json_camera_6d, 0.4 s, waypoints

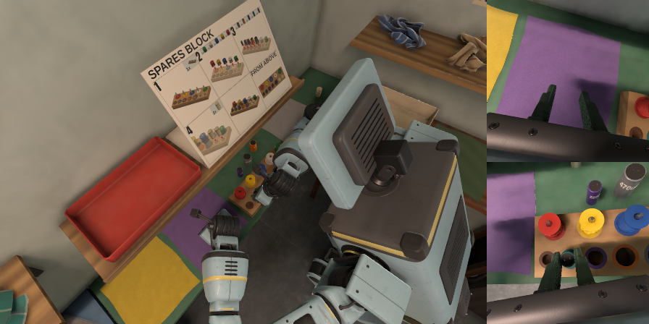R 49 121 991, -38 26 89, 50 -75 43, 21. L -120 226 915, -33 20 92, 63 -68 37, 38. Base. Camera 969, -6 -54 -84
{"right": {"position": [0.049, 0.121, 0.991], "rotation": [-0.779, -0.609, -0.150, 0.502, -0.748, 0.433], "gripper": 0.021}, "left": {"position": [-0.120, 0.226, 0.915], "rotation": [-0.699, -0.708, -0.101, 0.633, -0.678, 0.373], "gripper": 0.038}, "base": [0.000, 0.000, 0.000]}

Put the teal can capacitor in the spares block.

{"right": {"position": [0.050, 0.126, 0.999], "rotation": [-0.779, -0.609, -0.150, 0.502, -0.749, 0.433], "gripper": 0.010}, "left": {"position": [-0.120, 0.226, 0.915], "rotation": [-0.699, -0.708, -0.101, 0.633, -0.678, 0.373], "gripper": 0.038}, "base": [0.000, 0.000, 0.000]}
